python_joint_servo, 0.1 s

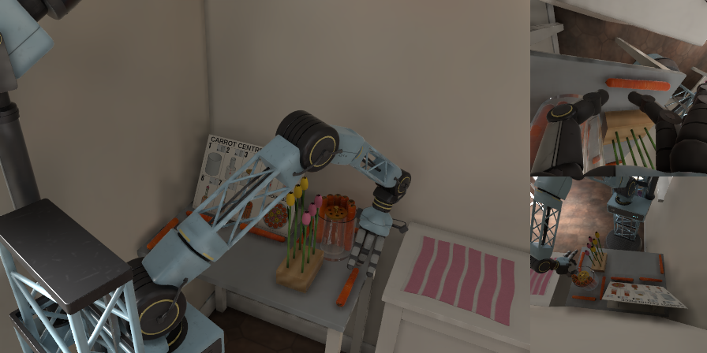R joints 14 52 6 76 -5 72 147, 763 -133 816, -33 7 -94, -85 -44 27, 32, tips 0 -29 176, 30 125 157, 0 27 178, -30 124 157. Torso joints 415. Base. Camera -316 -678 1806, 64 57 -51, 68 -74 2
arm.servo_j([0.252, 0.911, 0.106, 1.329, -0.079, 1.252, 2.557])
arm.gripper.move(0.032)
arm.move_thumb(0.000, -0.029, 0.176)
arm.move_index(0.030, 0.125, 0.157)
arm.move_middle(0.000, 0.027, 0.178)
arm.move_ring(-0.030, 0.124, 0.157)
torso.move(0.415)
base.move(0.000, 0.000, 0.000)

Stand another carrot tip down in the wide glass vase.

arm.servo_j([0.250, 0.922, 0.103, 1.330, -0.075, 1.240, 2.563])
arm.gripper.move(0.033)
arm.move_index(0.030, 0.124, 0.158)
arm.move_ring(-0.030, 0.125, 0.157)
